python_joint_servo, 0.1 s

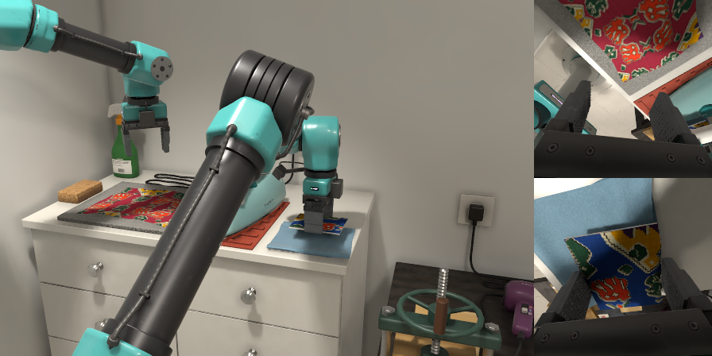R joints -16 47 78 -22 63 -75, 723 -134 42, 0 0 -100, 98 21 0, 87. L joints -14 23 94 -21 69 75, 598 248 183, 0 0 -100, 80 -60 0, 73. Camera -234 -588 485, 81 50 -31, 52 -85 -1
right.servo_j([-0.275, 0.817, 1.360, -0.385, 1.097, -1.307])
right.gripper.move(0.087)
left.servo_j([-0.236, 0.398, 1.644, -0.366, 1.211, 1.316])
left.gripper.move(0.073)

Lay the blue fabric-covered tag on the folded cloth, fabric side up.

right.servo_j([-0.274, 0.783, 1.464, -0.396, 1.036, -1.281])
right.gripper.move(0.084)
left.servo_j([-0.236, 0.398, 1.644, -0.367, 1.210, 1.317])
